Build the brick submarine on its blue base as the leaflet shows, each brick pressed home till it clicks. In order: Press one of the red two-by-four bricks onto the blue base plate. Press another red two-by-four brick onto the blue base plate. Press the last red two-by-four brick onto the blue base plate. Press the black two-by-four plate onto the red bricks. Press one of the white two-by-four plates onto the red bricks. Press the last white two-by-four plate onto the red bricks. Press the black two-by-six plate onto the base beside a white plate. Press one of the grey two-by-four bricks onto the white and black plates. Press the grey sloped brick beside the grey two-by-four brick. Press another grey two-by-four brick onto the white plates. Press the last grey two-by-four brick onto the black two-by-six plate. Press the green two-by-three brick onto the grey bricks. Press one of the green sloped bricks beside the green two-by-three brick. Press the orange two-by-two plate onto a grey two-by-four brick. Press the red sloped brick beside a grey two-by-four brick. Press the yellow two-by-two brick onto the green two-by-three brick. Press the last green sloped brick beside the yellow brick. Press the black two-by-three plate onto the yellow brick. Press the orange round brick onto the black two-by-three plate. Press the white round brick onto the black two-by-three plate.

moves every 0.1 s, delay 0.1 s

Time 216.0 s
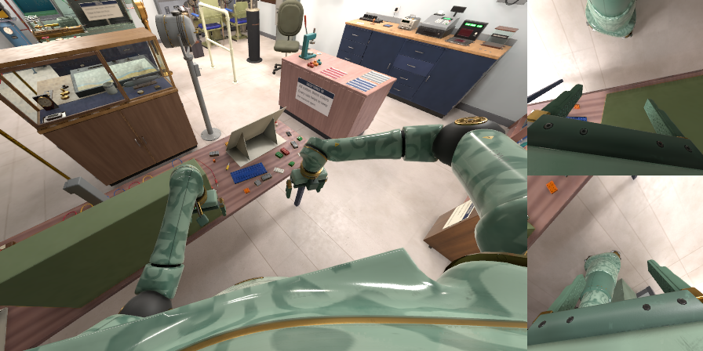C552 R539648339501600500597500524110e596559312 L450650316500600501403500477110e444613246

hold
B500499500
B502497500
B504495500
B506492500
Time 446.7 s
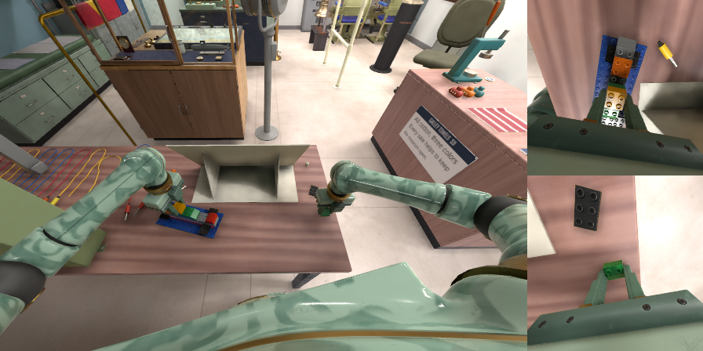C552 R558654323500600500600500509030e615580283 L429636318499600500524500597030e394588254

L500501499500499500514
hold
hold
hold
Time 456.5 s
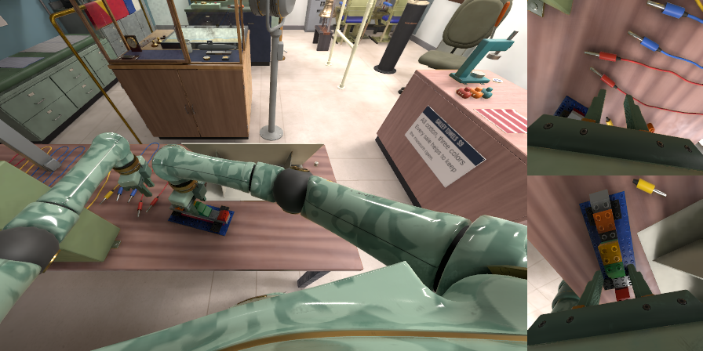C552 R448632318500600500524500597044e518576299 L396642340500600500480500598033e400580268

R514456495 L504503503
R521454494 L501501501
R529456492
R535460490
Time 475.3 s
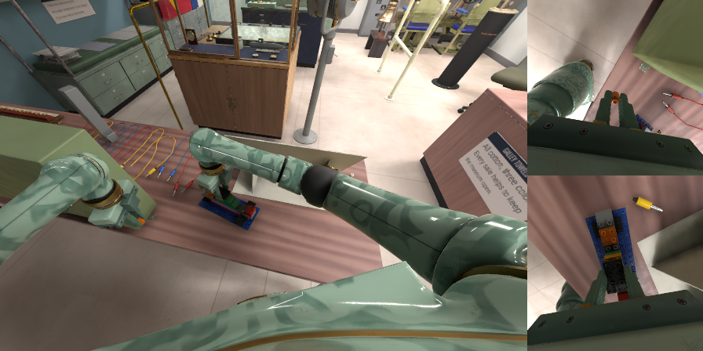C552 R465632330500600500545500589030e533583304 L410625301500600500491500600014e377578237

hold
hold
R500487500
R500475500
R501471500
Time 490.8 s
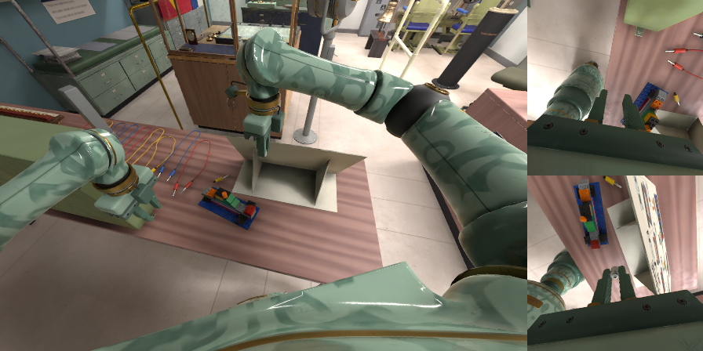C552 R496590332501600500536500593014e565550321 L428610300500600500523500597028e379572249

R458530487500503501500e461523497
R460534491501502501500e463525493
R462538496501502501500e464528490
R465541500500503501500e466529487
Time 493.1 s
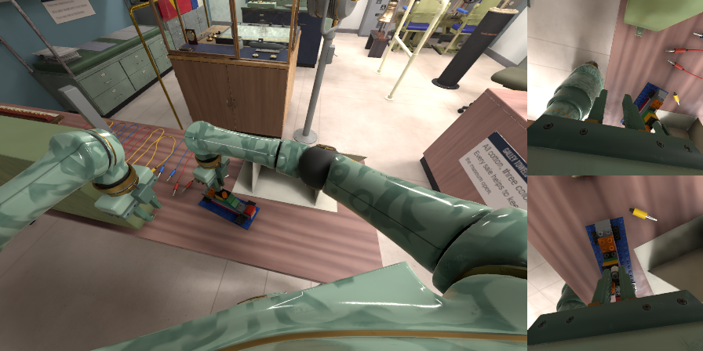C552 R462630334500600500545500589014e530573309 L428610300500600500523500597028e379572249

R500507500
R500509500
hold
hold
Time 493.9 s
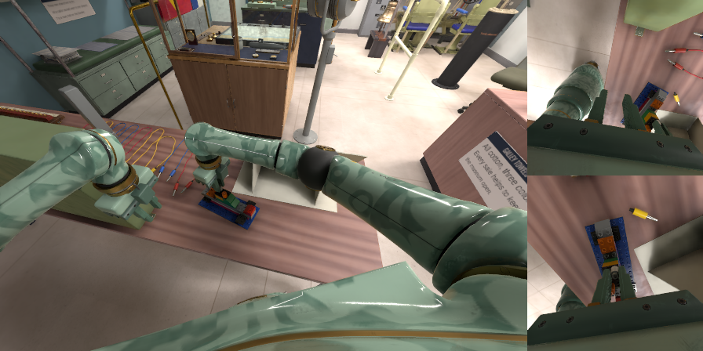C552 R463630334500600500545499589014e530573309 L428610300500600500523500597028e379572249

R500500500
hold
hold
hold
R500500500500500500514
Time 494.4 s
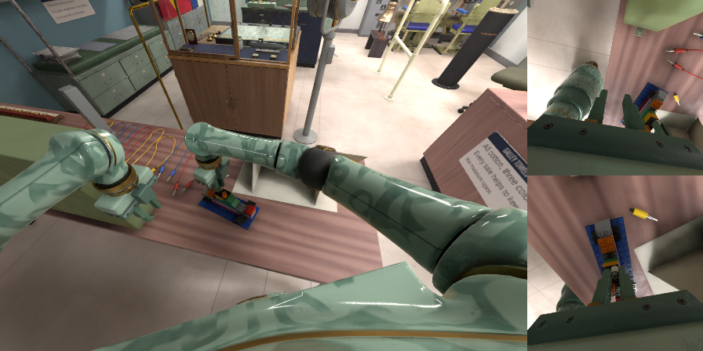C552 R462630334500600500545499589014e530573308 L428610300500600500523500597028e379572249

hold
hold
hold
R500498499
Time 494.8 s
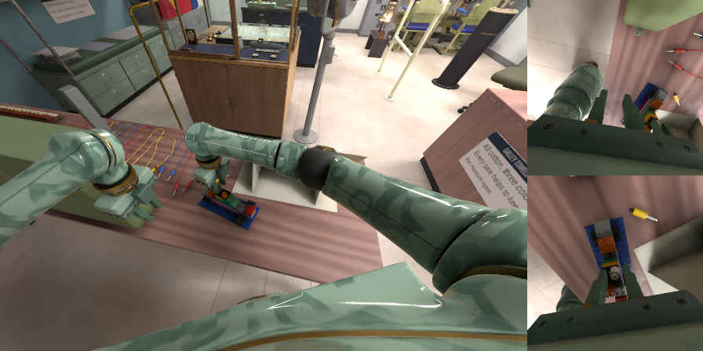C552 R462631334501600500545500589028e530573308 L428610300500600500523500597028e379572249

R501492499
R502484499
R509477492
R519474484500501500518
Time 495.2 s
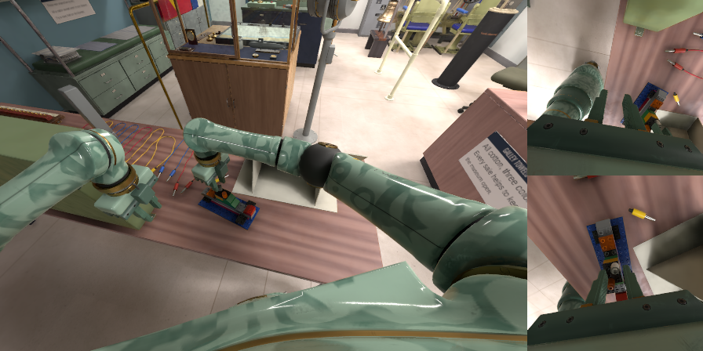C552 R464624332500600500545499589028e533571310 L428610300500600500523500597028e379572249

R531475478
R540479475
R545485475
R547490476
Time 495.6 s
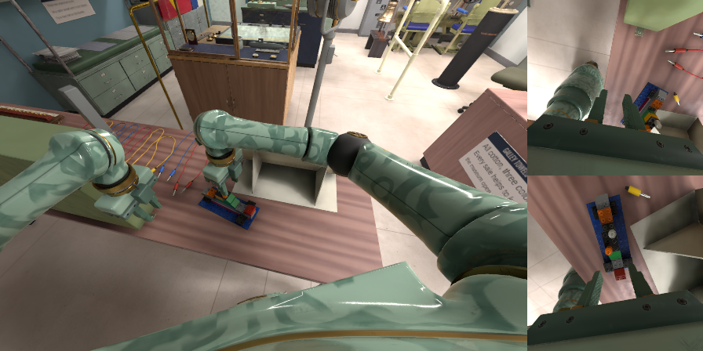C552 R480615323500600501546499589046e551569316 L428610300500600500523500597028e379572249

R542498481
R535503488
R522507496
R509509502
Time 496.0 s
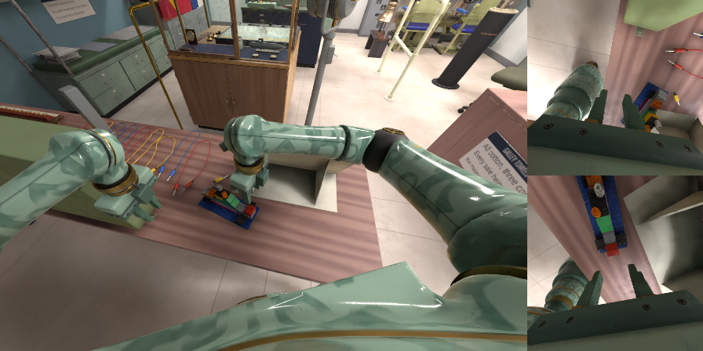C552 R494616318500600501546499589046e566569317 L427610300500600500523500597028e379572249

R502506503
R501502501
R501500500
hold
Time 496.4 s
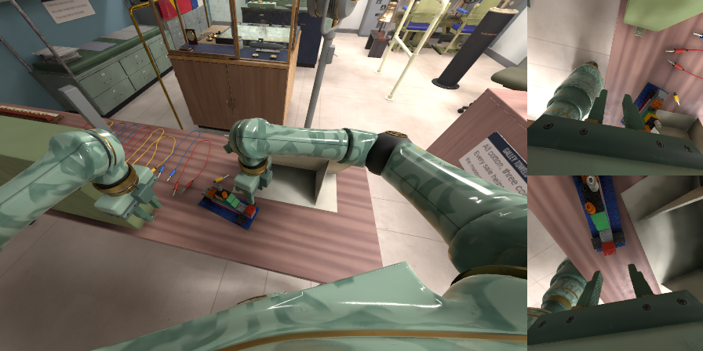C552 R495617319500600500546500589046e566570316 L428610300500600500523500597028e379572249

hold
hold
hold
hold
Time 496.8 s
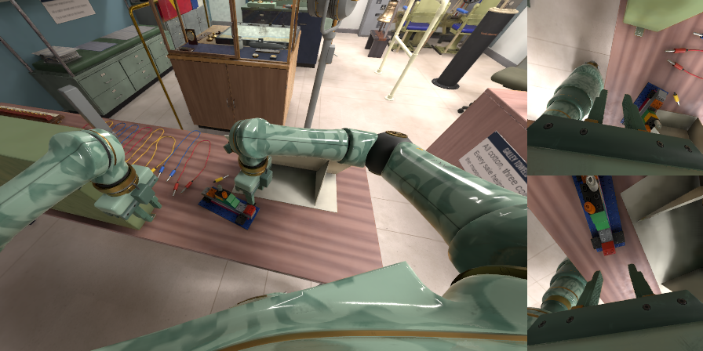C552 R495617319500600500546500589046e566570316 L428610300500600500523500597028e379572249

hold
hold
hold
hold
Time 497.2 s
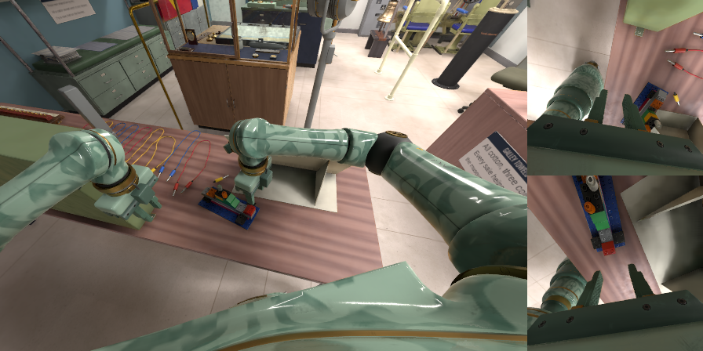C552 R495617319500600500546500589046e566570316 L428610300500600500523500597028e379572249

done
